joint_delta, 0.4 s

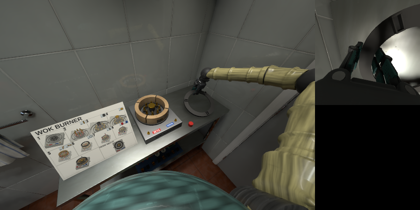R joints 114 57 47 89 -87 -51 121, 865 -486 96, 34 0 -94, -94 0 -34, 36. Torso joints 677. Base. Camera 133 -15 680, 71 -11 -69, -16 -99 0

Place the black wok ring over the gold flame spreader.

R578607494644317552622464 T499 B500500500
